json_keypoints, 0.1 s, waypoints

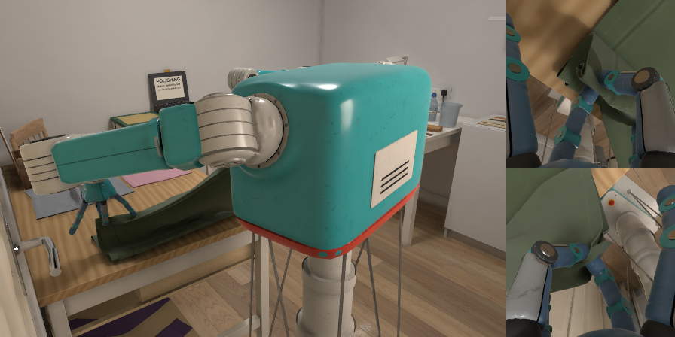R 366 -111 1030, 0 1 -100, -98 22 0, 0, tips 0 -11 122, 75 0 122, 0 2 121, -75 0 122. L 535 267 896, 0 -2 -100, 97 -23 0, 2, tips 0 18 122, 83 0 119, 0 3 122, -77 0 121. Base. Camera -372 667 1383, 63 -69 -35, -75 -67 -2
{"right": {"points": [365.3, -111.5, 1149.7, 375.5, -112.8, 1029.7, 355.9, -108.5, 1029.7], "thumb": [0.0, -11.4, 121.8], "index": [75.1, 0.0, 121.8], "middle": [0.0, 2.1, 120.6], "ring": [-75.5, 0.0, 121.9]}, "left": {"points": [535.5, 269.3, 1016.3, 545.9, 264.5, 896.3, 524.6, 269.6, 896.3], "thumb": [0.0, 17.9, 121.8], "index": [82.8, 0.0, 118.9], "middle": [0.0, 2.6, 122.2], "ring": [-77.4, 0.0, 121.4]}, "base": [0.0, 0.0, 0.000]}

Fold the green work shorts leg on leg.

{"right": {"points": [335.3, -99.9, 1147.0, 345.4, -102.3, 1027.0, 325.9, -97.7, 1026.9], "thumb": [0.0, 10.7, 106.2], "index": [76.4, 0.0, 121.8], "middle": [0.0, -26.6, 94.0], "ring": [-75.7, 0.0, 121.9]}, "left": {"points": [530.2, 270.1, 1017.0, 539.5, 265.6, 897.0, 520.1, 270.2, 897.0], "thumb": [0.0, -5.0, 107.6], "index": [84.3, 0.0, 117.2], "middle": [0.0, 32.3, 92.6], "ring": [-77.0, 0.0, 121.6]}, "base": [-0.5, 0.0, 0.000]}
